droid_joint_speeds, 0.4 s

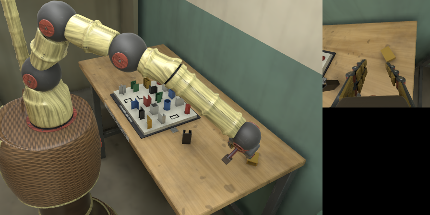R joints 42 28 65 30 44 64 -85, 676 -348 93, 44 44 -78, 41 -87 -26, 56. Torso joints 269. Base. Camera 70 -939 876, 32 72 -61, 93 -37 4

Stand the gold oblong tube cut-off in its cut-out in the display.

[-0.11, 0.48, -0.38, -0.37, -0.40, 0.10, -0.50, 0.57, 0.000, 0.000, 0.000, 0.000]
